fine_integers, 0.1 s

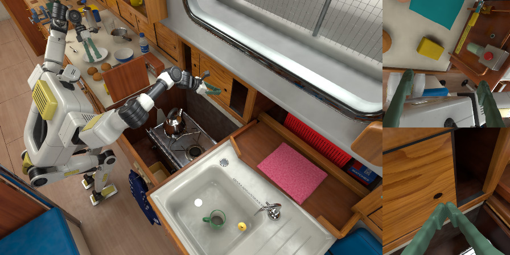R 889 -524 403, 76 -28 -58, -35 -94 0, 0. L 438 140 481, -5 -57 -82, 23 -81 55, 124. Camera 189 -1240 1337, 35 51 -79, 79 -61 -4
88901,-52380,40344,26136,-4696,13512,0,43825,14014,48118,25224,2674,-1598,12400

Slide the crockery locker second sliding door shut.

91033,-52877,38039,26104,-4679,13588,10,43777,14047,48147,25220,2670,-1600,12400
